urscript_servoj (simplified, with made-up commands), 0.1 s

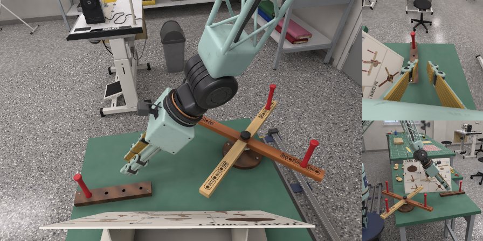R joints 34 47 111 -48 -20 27, 835 -445 105, 61 -10 -78, -16 -99 0, 33. Torso joints 153. Camera 718 -30 623, -5 -73 -68, -99 12 -5
servoj([0.6005, 0.8242, 1.9344, -0.8453, -0.3543, 0.4626])
rq_move(207)
set_torso([0.153])

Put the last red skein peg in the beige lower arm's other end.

servoj([0.5616, 0.8614, 1.8427, -1.0046, -0.3391, 0.6078])
